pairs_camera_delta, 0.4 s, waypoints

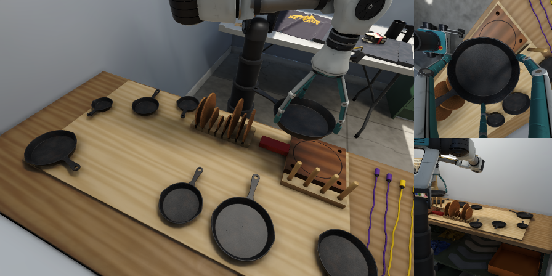R 287 -71 625, -5 68 73, -21 71 -67, 174, tips 0 -92 200, 83 48 199, -79 46 201. Base. Camera 596, 6 -68 -73

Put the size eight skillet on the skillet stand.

position x=+74 y=+36 z=+65 rotation rx=+0.8 ry=-9.2 rz=-10.8 grip=-15 thumb thumb_x=+1 thumb_y=+28 thumb_z=+6 index index_x=-39 index_y=-26 index_z=+8 middle middle_x=+35 middle_y=-21 middle_z=+6 | base forward=+0 left=+0 turn_left=+0.0
